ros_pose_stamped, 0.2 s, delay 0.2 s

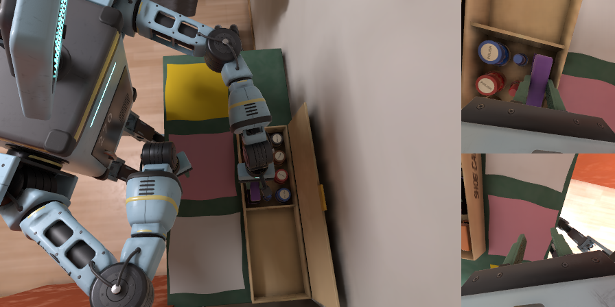R 293 -115 157, 6 -7 -100, -74 -67 0, 50. L 534 -65 73, 9 -25 -97, -95 -31 -1, 31. Base. Camera 491 -236 1039, -6 26 -96, 97 23 0
right_pose: {position: {x: 0.2927, y: -0.1150, z: 0.1566}, orientation: {x: 0.914, y: -0.404, z: 0.040, w: 0.020}}
right_gripper: {position: 0.0499}
left_pose: {position: {x: 0.5339, y: -0.0647, z: 0.0732}, orientation: {x: 0.802, y: -0.583, z: 0.108, w: 0.075}}
left_gripper: {position: 0.0310}
base: {forward: 0.0000, left: 0.0000, turn_left: 0.000}

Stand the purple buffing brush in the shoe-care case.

right_pose: {position: {x: 0.2926, y: -0.1150, z: 0.1566}, orientation: {x: 0.914, y: -0.404, z: 0.040, w: 0.020}}
left_pose: {position: {x: 0.5336, y: -0.0649, z: 0.0705}, orientation: {x: 0.802, y: -0.583, z: 0.108, w: 0.074}}
left_gripper: {position: 0.0198}
base: {forward: 0.0000, left: -0.0001, turn_left: 0.000}
